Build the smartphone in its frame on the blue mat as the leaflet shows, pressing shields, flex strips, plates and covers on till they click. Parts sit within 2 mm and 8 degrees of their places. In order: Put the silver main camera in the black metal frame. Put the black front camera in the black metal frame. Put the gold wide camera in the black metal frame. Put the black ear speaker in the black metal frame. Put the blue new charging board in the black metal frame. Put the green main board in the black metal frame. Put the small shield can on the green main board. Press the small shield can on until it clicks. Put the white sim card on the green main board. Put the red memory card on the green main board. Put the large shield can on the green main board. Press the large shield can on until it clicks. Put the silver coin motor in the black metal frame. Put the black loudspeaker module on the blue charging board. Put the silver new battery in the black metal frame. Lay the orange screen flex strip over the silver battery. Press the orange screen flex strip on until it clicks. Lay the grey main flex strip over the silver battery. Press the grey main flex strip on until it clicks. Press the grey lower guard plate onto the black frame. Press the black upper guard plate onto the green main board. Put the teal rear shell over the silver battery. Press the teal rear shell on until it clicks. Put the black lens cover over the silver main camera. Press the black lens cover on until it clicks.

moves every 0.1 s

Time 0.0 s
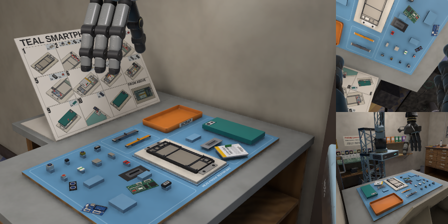C521 R478542444500600500464500407152t500408676i530590678m500590678r470590678e555419377

hold
Ri500503499r500503499
Ri500513494r500513494
Ri500520490r500520490
Ri500527483r500527483
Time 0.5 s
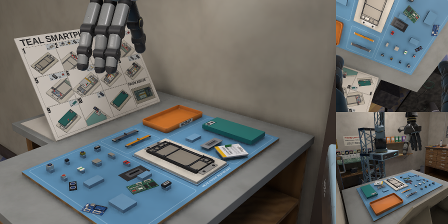C521 R478542444500600500464500407152t500408676i530606671m500590678r470606671e555419377

Ri500521485r500521485
Ri500514489r500514489
Ri500507494r500507494
hold
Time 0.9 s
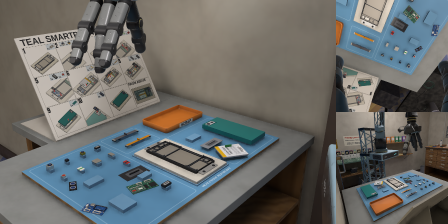C521 R478542444500600500464500407152t500407676i530624657m500590678r470624657e555419377

hold
Rt500504500m500497500
R499500500t500507500m500493500
R497501499500501500500t500510500m500490500
R494504499500502500500t500510499m500490499
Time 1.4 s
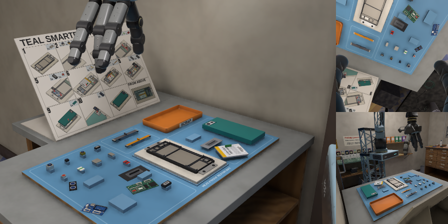C521 R477542444500600500463500407141t500416676i530625657m500581679r470625657e555419377

R492507499500503500500t500509499m500490499
R491510499500503500500t500508500m500490500
R490511498500502500500t500507500m500490500
R489512498500502500500t500506500m500489500
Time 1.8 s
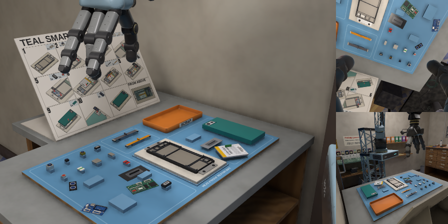C521 R473547443501600500459500409119t500426676i530625657m500568678r470625657e552420380

R488512498500502500500t500507500m500489500
R489512498500502500500t500507500m500489500
R489512498500502501500t500508499m500489500
R489513498500503501500t500509500m500489500
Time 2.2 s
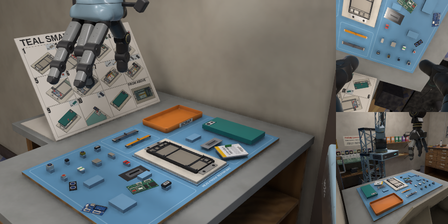C521 R468552443500600500456500410097t500434676i530625657m500554678r470625657e548423384

R490513498t500509500m500489498
R490513498500502500500t500509500m500488492
R489513498500503500500t500509500m500489487
R489513498t500509500m500490485
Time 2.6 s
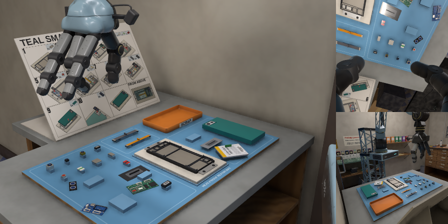C521 R464558442500600500453500412071t500444676i530625657m500538667r470625657e544425387

R489513498501502500500t500509499m500491490
R489513498501502500500t500510495m500490495
R489512498500503500500t500511490m500490499
R489513498t500511486m500489500
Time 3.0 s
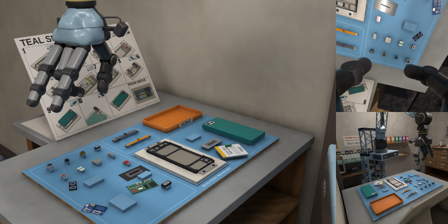C521 R459563441501600500450500414046t500457669i530625657m500527660r470625657e540428389

R489513498500502501500t500510486m500489500
R490513498500502501500t500510491m500495500
R490514498500503500500t500508496m500495500
R489514498t500506499
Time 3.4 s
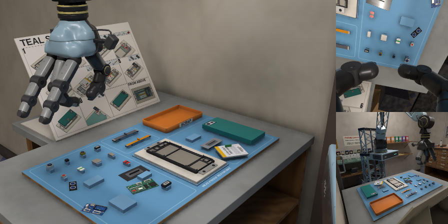C521 R454569440501600500447500415026t500469657i530625657m500518660r470625657e535431392

R489514498500502500500t500505501
R489513498500502501500t500506501
R489513499501502501500t500506500
R489514498501503500500t500506500
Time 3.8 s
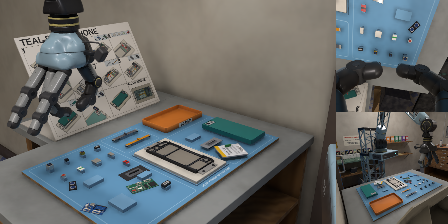C521 R450575440500600500444500417018t500475658i530625657m500517660r470625657e530435395

R490515498500503500500t500505500
R489514498t500505500
R490514499500502500500t500500499m500498499
R489514498500503500500t500501498i500496504m500496498r500496504
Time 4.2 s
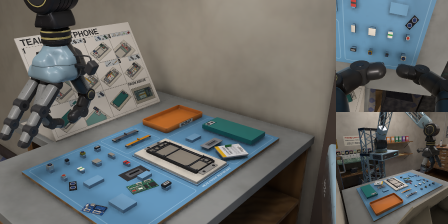C521 R445581439501600500441500419014t500479658i530624657m500516660r470624657e525438397

R489514497t500501500i500501500m500500499r500501500
R489515498500502501500t500501500i500499500m500499500r500499500
R489515499500503501500t500502500i500498502m500499500r500498502
R489515498i500496503r500496503
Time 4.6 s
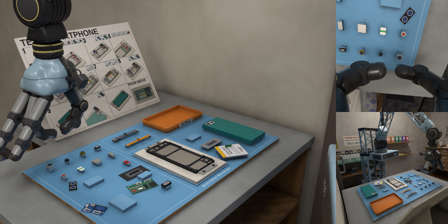C521 R441587439500600499438500421011t500480658i530621661m500514659r470621661e520443399

R489514498501502500500t500502500i500505496m500502501r500505496
R490514498501502500500i500505496r500505496
R490515498500503500500i500508493r500508493
R489516498i500504497m500501500r500504497
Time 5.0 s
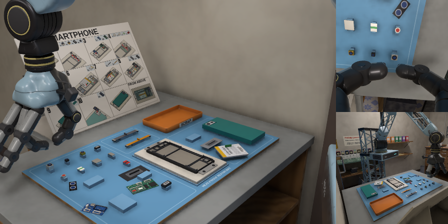C521 R437593438500600500436500423011t500481658i530624658m500516660r470624658e514447400

R490514499500502501500
R492512498500502501500
R495509499500502500500
R497507499
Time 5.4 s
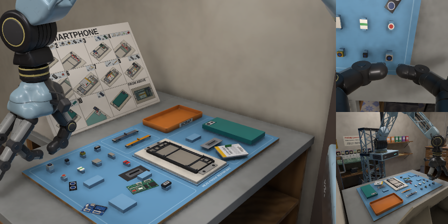C521 R433599437500600499433500426011t500481658i530625657m500516660r470625657e510451401

R498504500501501500500
hold
hold
R500500500
hold
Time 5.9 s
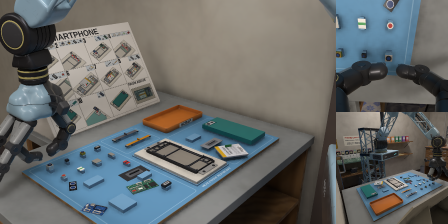C521 R433599437500600500433500426011t500481658i530625657m500516660r470625657e509452401

R502503500
R505509501
R506513502
R503514501
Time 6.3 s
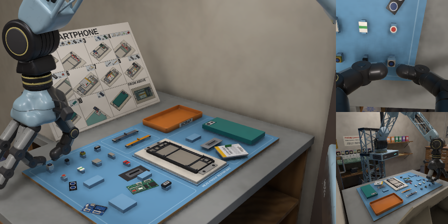C521 R434603438500600500433500426011t500481658i530625657m500516660r470625657e509453402

R501510500
hold
hold
Rt500502500m500498500
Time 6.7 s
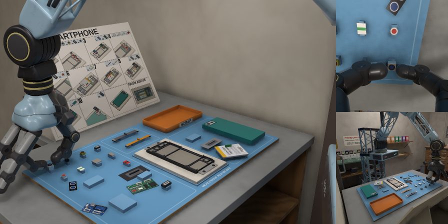C521 R434605438500600500433500426011t500481658i530625657m500516660r470625657e508454402

Rt500505500m500495500
hold
Rt500504500m500495500
Rt500499500m500498499
Rt500501499i500496504m500496498r500496504
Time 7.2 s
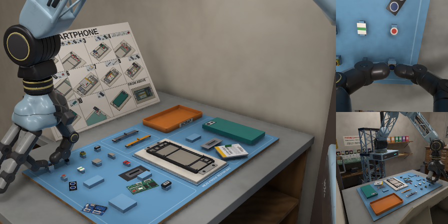C521 R434605438500600500433500426005t500484658i530625657m500513661r470625657e508454402

Ri500493506r500493506
Rt500503498i500493506r500493506
Rm500496498
Rt500502499i500495504r500495504
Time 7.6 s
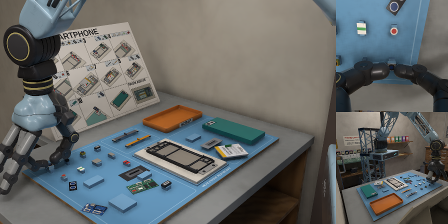C521 R434605438500600500433500426005t500484658i530618663m500513661r470618663e508454402

hold
hold
R500497500
R501494500
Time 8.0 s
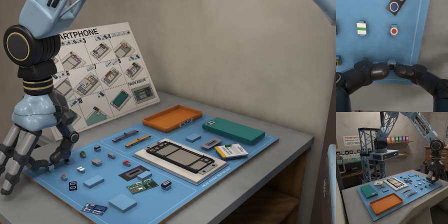C521 R434605438500600500433500426005t500484658i530614666m500513661r470614666e508454402

R505492501
R511491503
R521492508
R532493511
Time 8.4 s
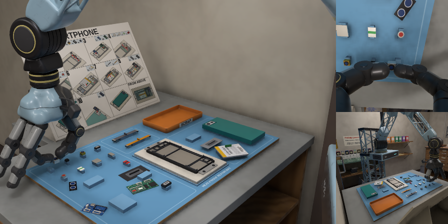C521 R439601439500600501433500426005t500484658i530614666m500513661r470614666e512450402

R545495515
R554496518
R559497520
R560498520
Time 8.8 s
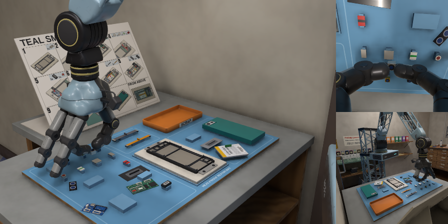C521 R457600445500600501433500426005t500484658i530614666m500513661r470614666e525444404

R559500520
R557501520
R549502517
R539503513
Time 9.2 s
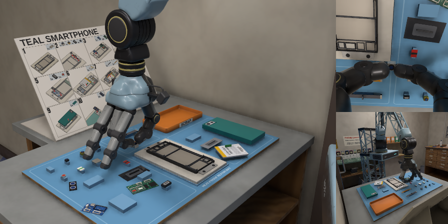C521 R482600453500600500433500426005t500484658i530614666m500513661r470614666e539439408

R526506508
R516508505
R507506503
hold
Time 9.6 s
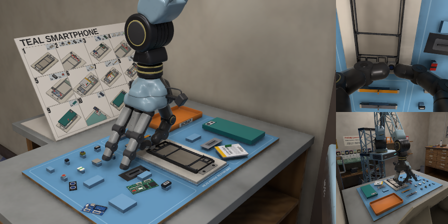C521 R492603457500600500433500426005t500484658i530614666m500513661r470614666e542440410

hold
hold
R501501499
R501502498501500499500
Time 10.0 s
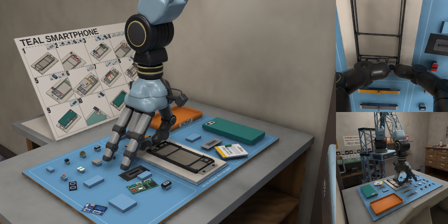C521 R492603456500600500433500426005t500484658i530614666m500513661r470614666e542440410

R501503498
R500503499
R501503500
hold
